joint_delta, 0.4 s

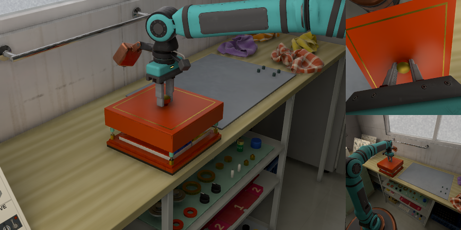R joints -14 3 98 0 79 16, 664 152 951, 0 0 -100, 3 100 0, 31. Base. Camera -25 1103 1507, 51 -73 -46, -82 -57 1

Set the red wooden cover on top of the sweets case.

R500501504500495499469 B500500500
